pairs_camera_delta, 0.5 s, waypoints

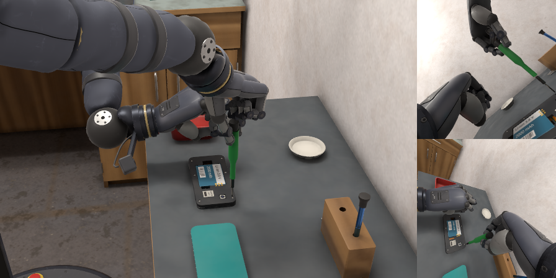R 37 -9 852, 9 83 55, 57 -50 65, 1, tips 14 38 124, 15 62 125, 7 45 62, -10 43 56, -21 40 52. L 41 -23 985, 85 29 44, -51 69 52, 0, tips 21 -44 81, 17 -48 124, 6 -44 74, -10 -40 66, -23 -38 60. Base. Camera 1489, -1 -83 -56

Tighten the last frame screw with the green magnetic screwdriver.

R: position x=+2 y=+0 z=-1 rotation rx=-0.3 ry=-22.3 rz=-15.1 grip=-1 thumb thumb_x=+3 thumb_y=+18 thumb_z=-7 index index_x=+3 index_y=-20 index_z=-7 middle middle_x=+0 middle_y=+0 middle_z=+1 ring ring_x=-1 ring_y=-1 ring_z=+0 little little_x=+1 little_y=+0 little_z=+0 | L: position x=-1 y=+0 z=+0 thumb thumb_x=+1 thumb_y=-1 thumb_z=+0 index index_x=+0 index_y=+0 index_z=+1 middle middle_x=+0 middle_y=+0 middle_z=+1 ring ring_x=+0 ring_y=+0 ring_z=+0 little little_x=+0 little_y=+0 little_z=+0 | base forward=+1 left=+0 turn_left=+0.0
